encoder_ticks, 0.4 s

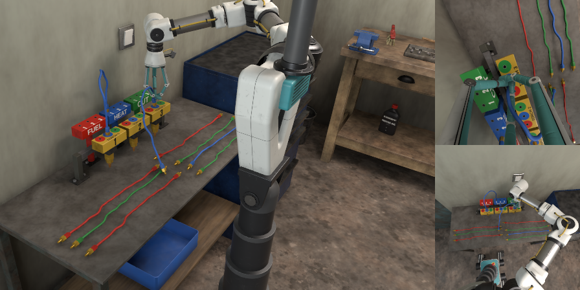R joints 98 53 -111 95 93 -76 -88, 606 -351 177, 0 -1 -100, -63 78 0, 11, tips 0 0 192, 0 -17 192, 19 0 188. Torso joints 445. Base. Camera -290 876 929, 38 -76 -53, -87 -49 8
3168,2651,786,3126,3108,1188,1042,11,0,0,192,0,-17,192,19,0,188,445,0,0,2048

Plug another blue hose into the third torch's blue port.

3169,2647,787,3125,3111,1187,1044,11,0,-12,202,10,1,199,-16,8,202,445,0,0,2048
